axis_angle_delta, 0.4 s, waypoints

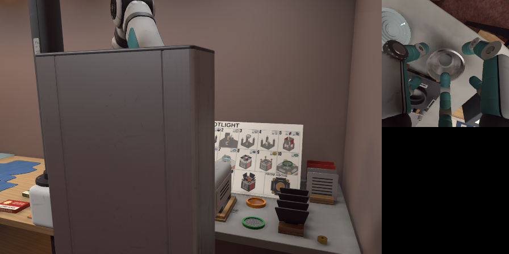R 387 356 864, 1 0 -100, 41 91 0, 60, tips 0 -55 147, 52 -17 146, 33 44 147, -3 4 144, -52 -17 146. Base. Camera -491 -257 1262, 92 35 -17, 36 -93 -1

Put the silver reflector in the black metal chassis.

position: -0.1 -0.1 -2.5; thumb: 0.0 0.0 0.0; index: 0.0 0.0 0.0; middle: 0.0 0.0 0.0; ring: 0.0 0.0 0.0; little: 0.1 0.0 0.0
base: 0.0 0.0 0.0
